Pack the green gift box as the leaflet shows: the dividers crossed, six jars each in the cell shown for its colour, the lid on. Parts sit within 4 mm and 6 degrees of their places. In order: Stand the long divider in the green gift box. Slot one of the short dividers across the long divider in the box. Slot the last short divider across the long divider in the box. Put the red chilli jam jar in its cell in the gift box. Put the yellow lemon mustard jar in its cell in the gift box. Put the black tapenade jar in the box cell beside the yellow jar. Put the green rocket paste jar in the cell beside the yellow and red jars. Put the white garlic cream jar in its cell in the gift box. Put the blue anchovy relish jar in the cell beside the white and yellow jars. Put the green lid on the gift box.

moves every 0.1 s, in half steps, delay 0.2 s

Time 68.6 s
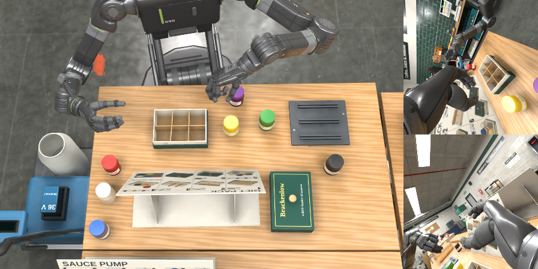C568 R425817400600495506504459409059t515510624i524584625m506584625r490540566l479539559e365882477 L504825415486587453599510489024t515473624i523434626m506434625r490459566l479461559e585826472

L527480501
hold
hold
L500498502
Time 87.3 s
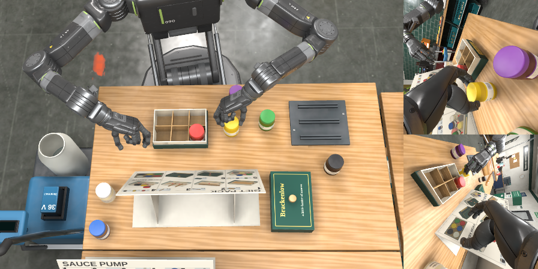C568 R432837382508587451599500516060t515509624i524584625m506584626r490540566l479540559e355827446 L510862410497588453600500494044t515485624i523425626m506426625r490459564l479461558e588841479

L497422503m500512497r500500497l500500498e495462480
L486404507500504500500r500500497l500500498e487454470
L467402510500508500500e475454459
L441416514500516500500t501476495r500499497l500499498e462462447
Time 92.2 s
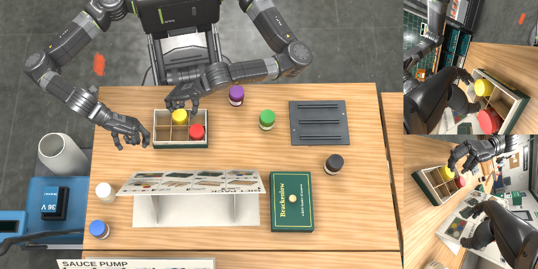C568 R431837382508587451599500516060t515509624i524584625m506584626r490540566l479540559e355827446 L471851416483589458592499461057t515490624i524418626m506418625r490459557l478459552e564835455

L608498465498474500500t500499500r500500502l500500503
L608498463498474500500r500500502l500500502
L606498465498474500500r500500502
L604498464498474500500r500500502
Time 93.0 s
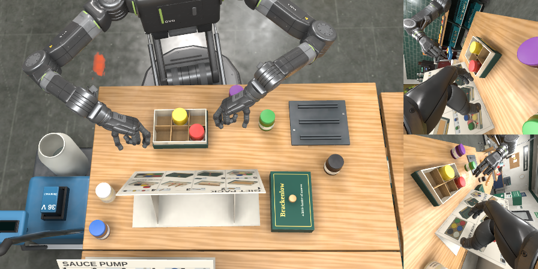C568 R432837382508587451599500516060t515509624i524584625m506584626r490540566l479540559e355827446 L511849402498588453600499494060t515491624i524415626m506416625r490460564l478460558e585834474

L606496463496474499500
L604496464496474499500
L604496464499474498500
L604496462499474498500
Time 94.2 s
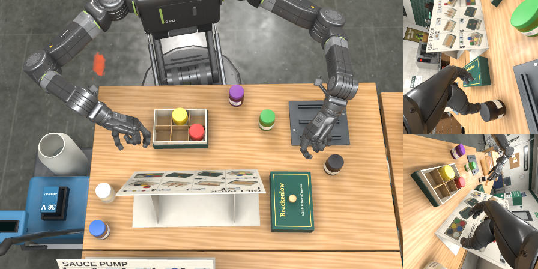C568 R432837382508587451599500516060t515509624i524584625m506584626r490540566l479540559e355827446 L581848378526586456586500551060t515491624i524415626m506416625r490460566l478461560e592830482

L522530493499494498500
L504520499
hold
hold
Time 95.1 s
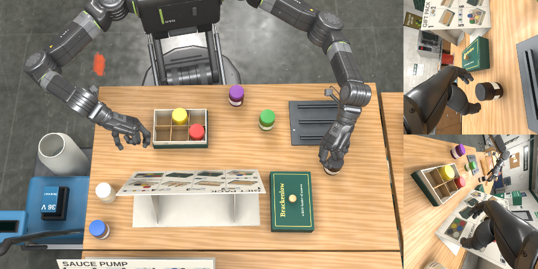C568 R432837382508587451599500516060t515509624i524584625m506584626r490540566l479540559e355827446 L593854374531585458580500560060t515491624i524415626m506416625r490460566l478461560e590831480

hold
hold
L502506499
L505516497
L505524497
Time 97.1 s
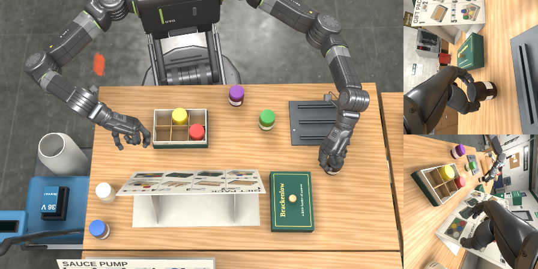C568 R432837382508587451599500516060t515509624i524584625m506584626r490540566l479540559e355827446 L594862373531585458580500560049t515486625i524421626m506422625r490460566l478461560e590835480

Lt501488498i499505499m500505498r500499498l500499498
Lt502479496i499509498m500509497r500500497l501500497
Lt502476495i499511498m500511497r500500497l501499497
L498488501i499513498m500512497r500500497l501499497
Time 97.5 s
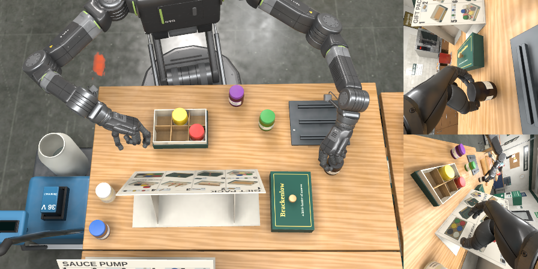C568 R432837382508587451599500516060t515509624i524584625m506584626r490540566l479540559e355827446 L594862373531585458580500559045t515484624i524423625m506424625r490459565l478461559e590835480

L498470501r500500497
L498442501t501477495m499512497r500500497l500500498e500472492
L495418505r500500497l500500498e499460489
L483402510500504500500e497458487
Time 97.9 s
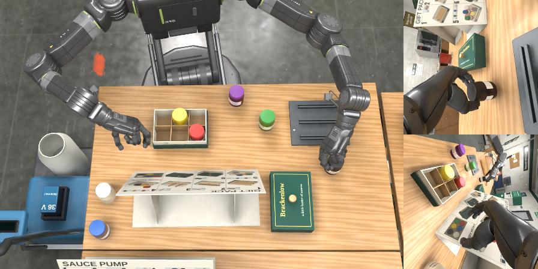C568 R432837381508587451599500516060t515509624i524584625m506584626r490540566l479540559e355827446 L594859373531586458580500560044t515483624i524424625m507425625r490460561l479460555e590834480

L463400515500512500500r500499497l500499498e495462488
L439418522500520500500e497474495
L416440528500526500500
L404468536500530500500r500499499l500499498
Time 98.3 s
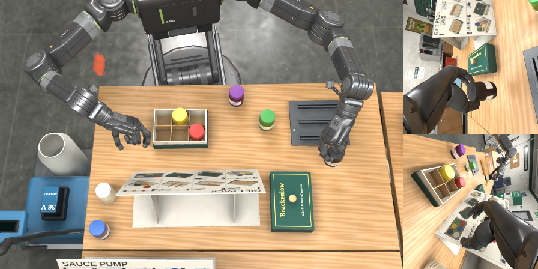C568 R432837382508587451599500516060t515509624i524584625m506584626r490540566l479540559e355827446 L590843375529586457582500557044t515483624i524424625m506425625r490460558l479459553e590826478

L398484538500532500500
L396494538500532500500
L396498538500532500500r499499499
L396498538500532502500e496504493
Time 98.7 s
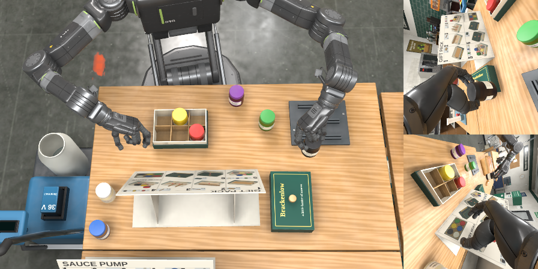C568 R432837382508587451599500516060t515509624i524584625m506584626r490540566l479540559e355827446 L571834380520585452592500539044t515483624i524424625m506425625r490458557l478458551e590825479

L398496536500532502500
L396496536500534500500
L396498536500534500500
L396496536502532500500
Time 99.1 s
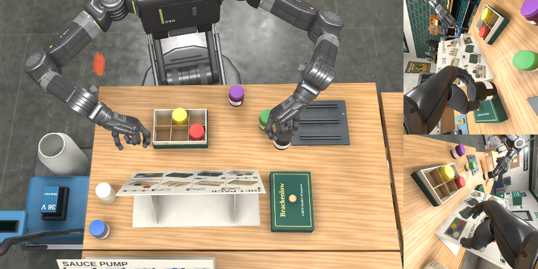C568 R432837382508587451599500516060t515509624i524584625m506584626r490540566l479540559e355827446 L547834388507585448599500514044t515483624i524424625m506425625r490458556l478458550e590827478

L396496538502532500500
L398496536500532500500
L398498536500532502500e470502465
L398498536500532502500e466500463
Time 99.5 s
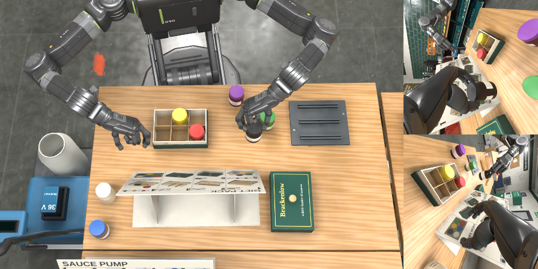C568 R432837381508587451599500516060t515509624i524584625m506584626r490540566l479540559e355827446 L525834395496585448600500491044t515483624i524424625m506425625r490458556l478458550e585828473

L396496536500534500500e459500459
L396496536500534500500e452502455
L396496536500534500500e447500456
L398498536500532500500e445500457
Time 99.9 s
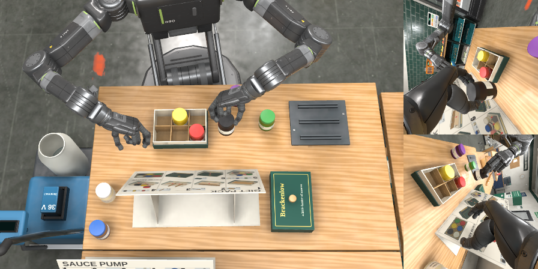C568 R432837382508587451599500516060t515509624i524584625m506584626r490540566l479540559e355827446 L503835401484585451595500468044t515483624i524424625m506425625r490458556l478458550e579829465

L398496536500532502500e439498456
L398496536500532502500e435500457
L399496534500532500500e430498460
L399496534500532500500e423496462
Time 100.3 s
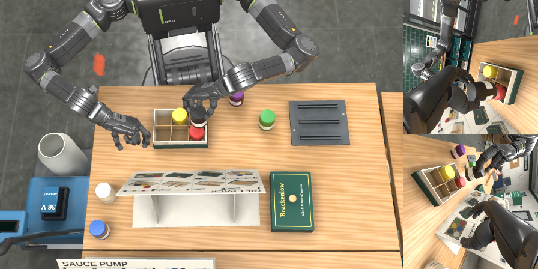C568 R432837382508587451599500516060t515509624i524584625m506584626r490540566l479540559e355827446 L481835408472585456585500447044t515483624i524424625m506425625r490458556l478458550e567829456

L399498534500532500500e418496465
L412512531500528500500e429504472
L432532524500522502500e447516482
L459544516500514502500
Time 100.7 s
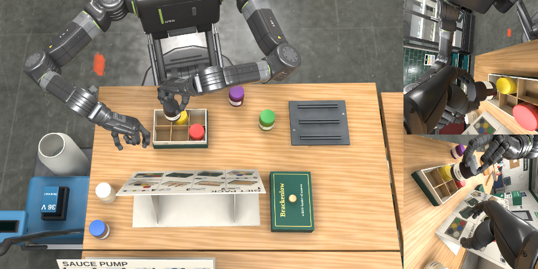C568 R431837382508587451599500516060t515509624i524584625m506584626r490540566l479540559e355826446 L459835414464586463571500429044t515483624i524424625m506425625r490458556l478458550e552828447

L483542508
L499528506
hold
L501500502
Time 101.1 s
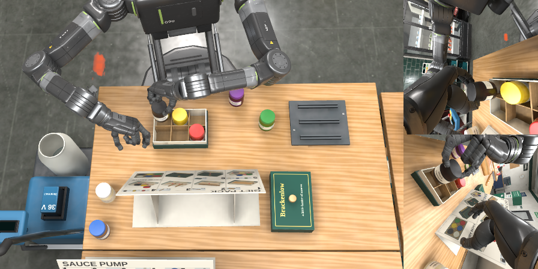C568 R432837381508587451599500516060t515509624i524584625m506584626r490540566l479540559e355827446 L451844417460585467564500423044t515483624i524424625m506425625r490458556l478458550e544832445

hold
hold
hold
hold
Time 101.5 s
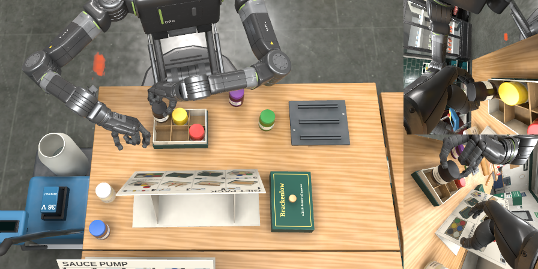C568 R431837381508587451599500516060t515509624i524584625m506584626r490540566l479540559e355827446 L451845417460585466564500423044t515483624i524424625m506425625r490458556l478458550e545833445

L505496503
hold
hold
L503496503
hold
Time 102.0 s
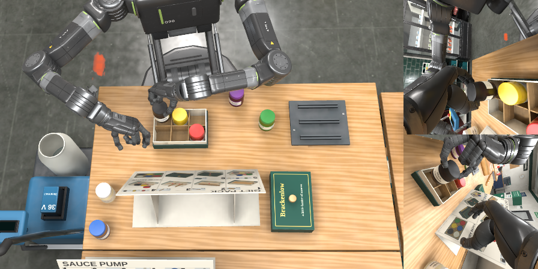C568 R432837381508587451599500516060t515509624i524584625m506584626r490540566l479540559e355827446 L451845417460585466564500423044t515483624i524424625m506425625r490458556l478458550e545833446

hold
L501506504500502498500
L501514504
L501518504500500498500
L501516504t500476495m500511497r500499500
L501518504500500498500
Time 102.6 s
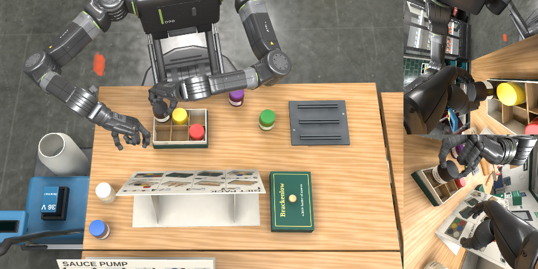C568 R432837382508587451599500516060t515509624i524584625m506584626r490540566l479540559e355827446 L451846417461586467564500423044t515483624i524424625m506425625r490458556l478458550e545834446

L501522502
L501530502
L501536502
L501536502
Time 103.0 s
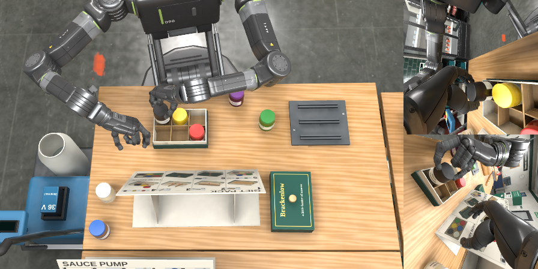C568 R432837382508587451599500516060t515509624i524584625m506584626r490540566l479540559e355827446 L451850418462586467564499423044t514483624i524424625m506425625r490457556l478458550e545836446

L501534502
L501524502
L501514502
L501504502
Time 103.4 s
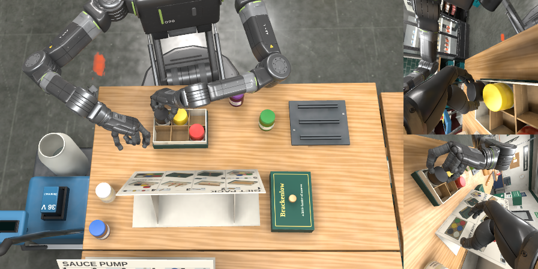C568 R432837381508587451599500516060t515509624i524584625m506584626r490540566l479540559e355827446 L451859418462586467564499423044t514483624i524424625m506425625r490457556l478458550e546841447

hold
hold
Lt501488498i499506499m500506499
L502498500t501500500i500500501m500501500
L502496500t500501500i500499500m500499500
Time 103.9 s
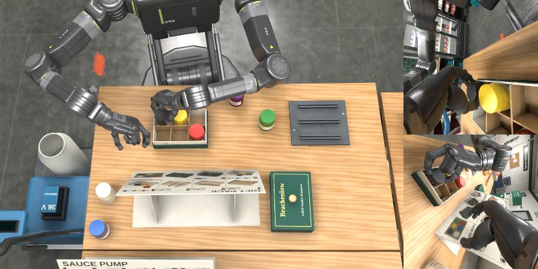C568 R432837382508587451599500516060t515509624i524584625m506584626r490540566l479540559e355827446 L451861418462586467564499423043t514483624i524424625m506425625r490457556l478458550e546843448

L501492502t500501500i500498500m500498500
L501478502t499501500i500498500m500498500e501484496
L505458503t499502500i500497500m500497500e501474494
L520436501500494500500t500506500i500494500m500493500r500502503l500502503e513464497
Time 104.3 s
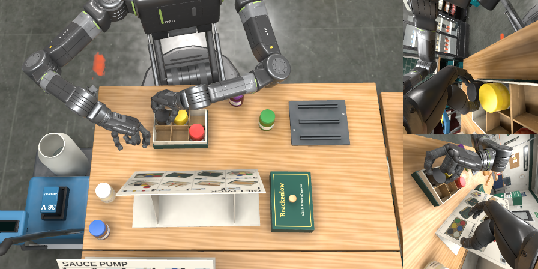C568 R432837381508587451599500516060t515509624i524584625m506584626r490540566l479540559e355827446 L451861418462586467564499423048t514486624i524423626m506423625r490457556l478458550e546842448

L539426500500488500500t501505500r500501503l500501503e529462501
L569440495500480500500t501503500r500502506l501502506e556474514
R505498503 L595464493500472500500r500500504l501501503e579490530
R519498507498498500500 L609480493501468502500r500500502e590498543
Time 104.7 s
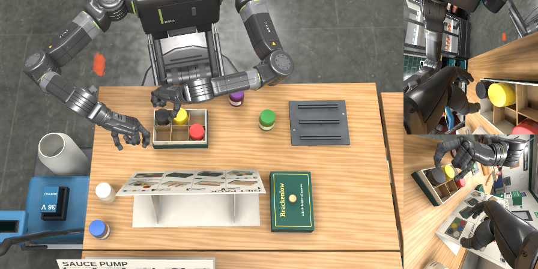C568 R431837382508587451599500516060t515509624i524584625m506584626r490540566l479540559e355827446 L455849417463586466567499426058t514491625i524417626m506417625r490458558l478459553e549836447

R538500514498496500500 L611488493500466502500r500500502l500500502
R563504520500492500500 L611492493500466500500
R582504525500490500500 L612492491500468498500r500500502
R597506531500488500500e544500464 L612492491502468500500t500499500r500500502l500500502
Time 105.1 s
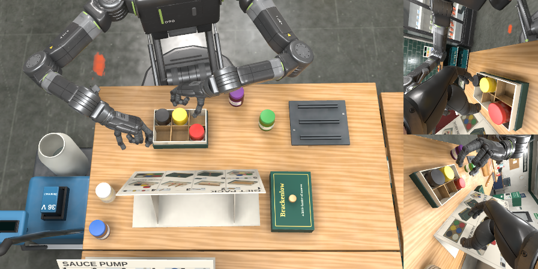C568 R434837382508587451598500517060t515509624i524584625m506584626r490540566l479540559e356827445 L473844416469586460579500439060t515491624i524416626m506416625r490459562l478460556e566834456

R603506532498488500500e551498461 L612492491502466500500
R605506535498488500500e557500461 L610492491500466500500l501500501
R605508535500486500500e564504460 L610490491500468500500r500501501
R605508533500486498500e569502462 L610490491500468500500
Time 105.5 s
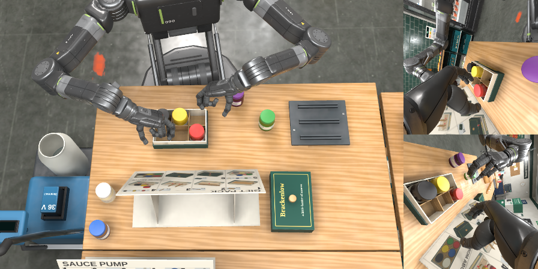C568 R451839387512587452597500524060t515509624i524584625m506584626r490540566l479540559e365827438 L496843414479586454591501459060t515491624i524416626m506416625r490459565l478461559e581834469

R605508533499486498500 L610492491500466498500
R603506532498488500500 L608492490500466498500
R601508532498488500500 L605492492500466500500e534484560
R601506532499486498500 L606490490500468500500
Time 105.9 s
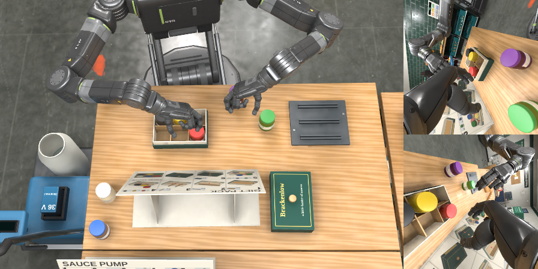C568 R476841395517586453594500535060t515509624i524584625m506584626r490540566l479540559e379828431 L522842411492587450599501485060t515491624i524416626m506416625r490460566l479461559e591833483

R603508534500486498500 L608490490500468500500
R601506532500486500500 L606490490500466498500
R601508532498488500500e588492487 L606492490500466498500
R599508531499488498500e586492493 L606490490500468500500
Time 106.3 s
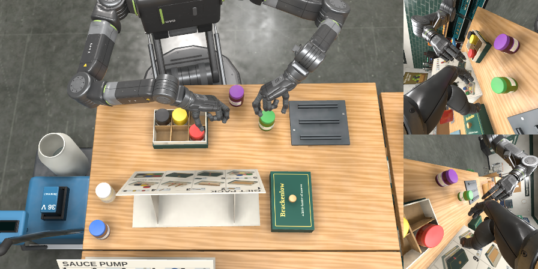C568 R497843402522586454590500543060t515509624i524584625m506584626r490540566l479540559e396828426 L545840409503587450600501508060t515491624i524416626m506416625r490460566l479461559e598830495

R599506533499486498500 L604490489500468500500
R601506534499486498500 L599490490500468498500
R601508534498488500500 L589492492500472498500
R592516529498488500500e586494511 L567492494500478500500
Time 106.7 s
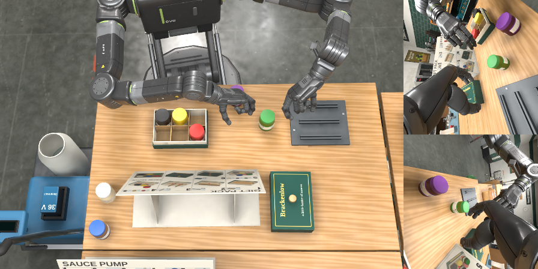C568 R516845408525586456587500550060t515509624i524584625m506584626r490540566l479540559e414826424 L565839407513587452596501529060t515491624i524416626m506416625r490460566l479461559e600828502

R576524525499490498500e567484511 L546492497500484500500
R546530516500494498500e535482507 L521494499
R515528506l500499500e510486502
R500520502e500494500 L496498501
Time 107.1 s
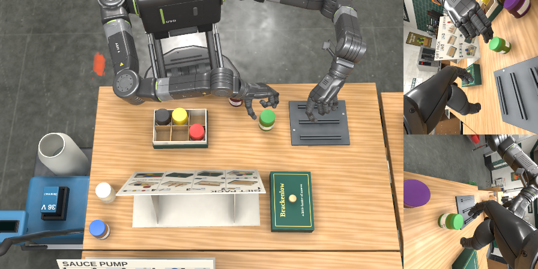C568 R538849415530586458581500558060t515509624i524584625m506584626r490540566l479540559e431825426 L584838406522587457588501547060t515491624i524416626m506416625r490460566l479461559e601827505

hold
R498498501
hold
L498496501
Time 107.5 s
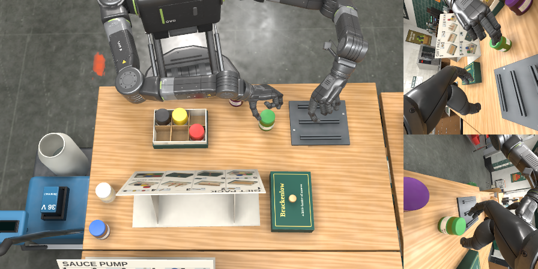C568 R541853416530586459581500559060t515509624i524584625m506584626r490540566l479539559e432823427 L585838406523587457588500548060t515491624i524416626m506416625r490460566l479461559e601827505

hold
hold
R496496501 L494496500
L492496500
R496498501
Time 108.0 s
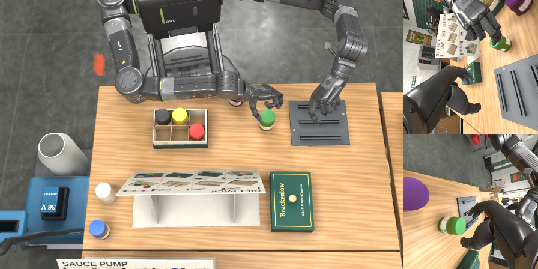C568 R541853415530586459581500559060t515509624i524584625m506584626r490540566l479539559e432823427 L585838406523587457588500548060t515491624i524416626m506416625r490460566l479461559e601827505

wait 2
R497496503
R497498503
R500508502498498500500
R502518500e504500501
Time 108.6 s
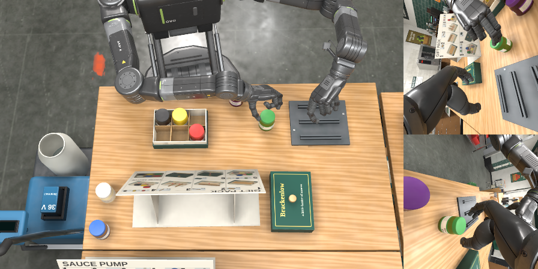C568 R540853415530586459581500559060t515509624i524584625m506584626r490540566l479539559e432823426 L584838405523587457588500548060t515491624i524416626m506416625r490460566l479461559e601827504

R502526500e502492500
R500526500e500488500
R498526501e500492500
R498520501e502496500
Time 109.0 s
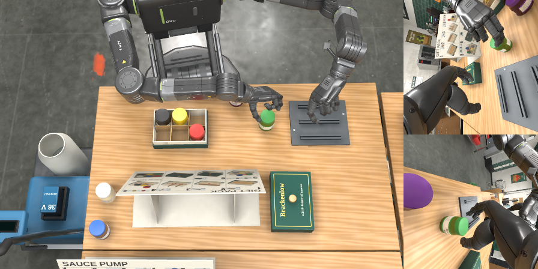C568 R541857415531586458580500560060t515509624i524584625m506584626r490540566l479539559e431823426 L584838405523587457588500548060t515491624i524416626m506416625r490460566l479461559e601827504

R498510501e502498500
R498502501
hold
hold
